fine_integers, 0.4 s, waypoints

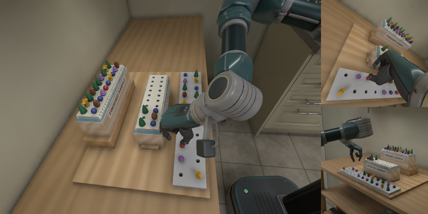R 543 -86 111, 1 -1 -100, 91 -42 1, 14, tips 15 26 124, 15 67 125, 6 44 74, -9 40 66, -21 39 59. Camera 549 145 518, 7 -66 -75, -100 1 -10
54280,-8564,11063,26393,16854,60,1412,1502,2627,12415,1541,6727,12547,603,4351,7407,-945,4025,6563,-2106,3877,5943

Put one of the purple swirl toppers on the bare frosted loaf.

53161,-6010,8138,26329,16976,53,1435,1506,2695,12405,1551,6687,12547,597,4349,7364,-946,4026,6573,-2062,3886,5954
